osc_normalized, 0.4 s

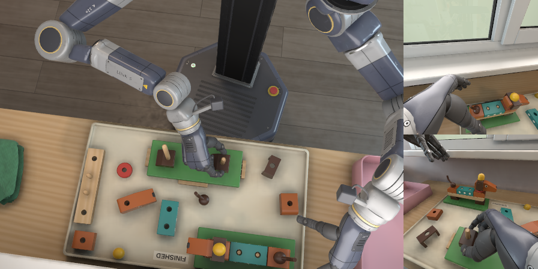R 423 82 90, -12 57 -81, 98 21 0, 25, tips 16 19 124, 16 72 125, 6 45 63, -10 43 56, -22 42 51. L 573 301 241, 19 -54 -82, -94 -34 1, 96, tips 15 12 123, 21 -106 124, 4 -106 125, -13 -107 122, -28 -104 102. Base. Camera 645 103 1053, -27 -9 -96, -33 94 0

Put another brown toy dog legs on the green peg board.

[-0.002, 0.003, -0.145, 0.000, 0.000, 0.000, 0.80, -0.007, -0.069, 0.016, -0.012, 0.066, 0.021, 0.000, 0.000, 0.000, 0.000, 0.000, 0.000, 0.000, 0.000, 0.000, 0.000, 0.000, 0.000, 0.000, 0.000, 0.000, -1.00, 0.000, 0.000, 0.000, 0.000, 0.000, 0.000, 0.000, 0.000, 0.000, 0.000, 0.000, 0.000, 0.000, 0.000, 0.000, 0.000, 0.000, 0.000]
